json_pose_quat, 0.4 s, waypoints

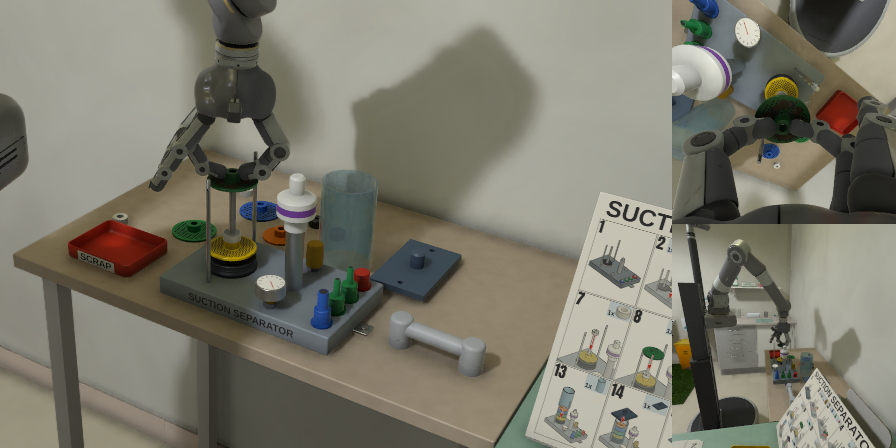R 453 -231 181, -1 3 -100, -26 97 3, 15, tips 0 -21 157, 30 103 173, 0 17 160, -30 100 175. Base. Camera -741 -644 782, 86 18 -47, 24 -97 6
{"arm": {"position": [0.453, -0.231, 0.181], "rotation": [0.001, 0.131, -0.991, -0.017], "gripper": 0.015, "thumb": [0.000, -0.021, 0.157], "index": [0.030, 0.103, 0.173], "middle": [0.000, 0.017, 0.160], "ring": [-0.030, 0.100, 0.175]}, "base": [0.000, 0.000, 0.000]}

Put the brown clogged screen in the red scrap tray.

{"arm": {"position": [0.455, -0.190, 0.197], "rotation": [0.002, 0.147, -0.989, -0.027], "gripper": 0.000, "thumb": [0.000, -0.005, 0.148], "middle": [0.000, -0.011, 0.142], "ring": [-0.030, 0.099, 0.175]}}
